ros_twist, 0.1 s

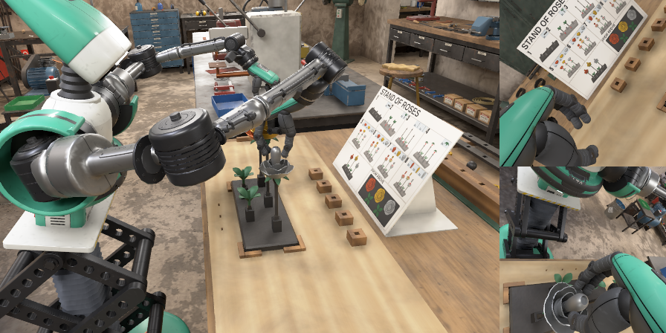R 498 -108 246, 1 0 -100, -79 61 0, 29, tips 14 25 124, 24 68 125, 6 69 126, -10 40 66, -22 39 59. L 550 319 215, 0 0 -100, -91 41 0, 30, tips 15 -24 124, 23 -69 125, 6 -69 125, -10 -40 66, -21 -39 60. Base. Camera 360 -895 598, 9 89 -44, 99 -12 -4

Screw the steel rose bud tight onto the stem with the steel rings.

right_twist: {linear: {x: 0.000, y: 0.000, z: 0.000}, angular: {x: 0.00, y: 0.00, z: 0.00}}
right_gripper: {position: 0.019}
right_thumb: {thumb_x: 0.000, thumb_y: 0.000, thumb_z: 0.000}
right_index: {index_x: 0.000, index_y: 0.000, index_z: 0.000}
right_middle: {middle_x: 0.000, middle_y: 0.000, middle_z: 0.000}
right_ring: {ring_x: 0.000, ring_y: 0.000, ring_z: 0.000}
right_little: {little_x: 0.000, little_y: 0.000, little_z: 0.000}
left_twist: {linear: {x: 0.000, y: 0.000, z: 0.000}, angular: {x: 0.00, y: 0.00, z: 0.00}}
left_gripper: {position: 0.030}
left_thumb: {thumb_x: 0.000, thumb_y: 0.000, thumb_z: 0.000}
left_index: {index_x: 0.000, index_y: 0.000, index_z: 0.000}
left_middle: {middle_x: 0.000, middle_y: 0.000, middle_z: 0.000}
left_ring: {ring_x: 0.000, ring_y: 0.000, ring_z: 0.000}
left_little: {little_x: 0.000, little_y: 0.000, little_z: 0.000}
cmd_vel: {linear: {x: 0.000, y: 0.000}, angular: {z: 0.00}}
